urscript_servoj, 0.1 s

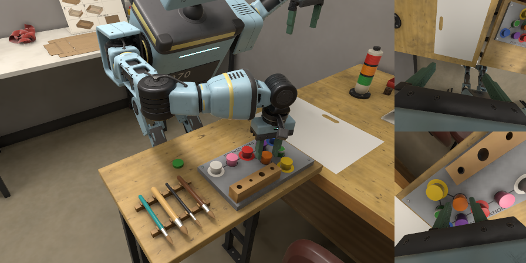R joints 121 11 -88 75 -90 93 -96, 568 -29 49, 0 -2 -100, -34 -94 2, 43. L joints 8 126 60 112 134 -103 52, 367 285 316, 0 0 -100, 0 -100 0, 110. Torso joints 360. Base. Camera 990 -563 610, -67 45 -59, 56 83 0
servoj([2.1164, 0.1952, -1.5414, 1.3061, -1.5718, 1.6206, -1.6837]) # right
rq_move(155) # right
servoj([0.1436, 2.2033, 1.0410, 1.9483, 2.3361, -1.7915, 0.9136]) # left
rq_move(0) # left
set_torso([0.360])
set_base([0.000, 0.000, 0.0000])

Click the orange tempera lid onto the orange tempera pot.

servoj([2.1208, 0.1950, -1.5388, 1.3057, -1.5685, 1.6251, -1.6838]) # right
rq_move(141) # right
